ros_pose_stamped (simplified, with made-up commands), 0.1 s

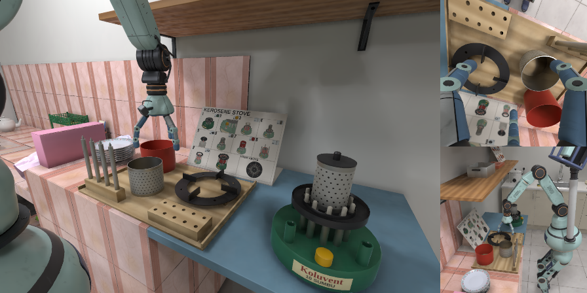R 426 110 205, 0 -1 -100, 20 98 -1, 135, tips 0 -76 146, 65 38 147, -65 38 146. Base. Camera -50 -365 406, 83 45 -32, 48 -88 1
pose: {position: {x: 0.4255, y: 0.1099, z: 0.2049}, orientation: {x: 0.100, y: 0.995, z: -0.004, w: 0.002}}
gripper: {position: 0.1347}
thumb: {thumb_x: 0.0000, thumb_y: -0.0756, thumb_z: 0.1464}
index: {index_x: 0.0649, index_y: 0.0376, index_z: 0.1465}
middle: {middle_x: -0.0654, middle_y: 0.0377, middle_z: 0.1463}
base: {forward: 0.0000, left: 0.0000, turn_left: 0.000}

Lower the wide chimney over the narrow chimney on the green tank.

pose: {position: {x: 0.4241, y: 0.1599, z: 0.1932}, orientation: {x: 0.100, y: 0.995, z: 0.000, w: 0.002}}
gripper: {position: 0.1346}
thumb: {thumb_x: 0.0000, thumb_y: -0.0760, thumb_z: 0.1463}
index: {index_x: 0.0652, index_y: 0.0378, index_z: 0.1464}
middle: {middle_x: -0.0653, middle_y: 0.0378, middle_z: 0.1464}
base: {forward: -0.0001, left: 0.0002, turn_left: 0.000}
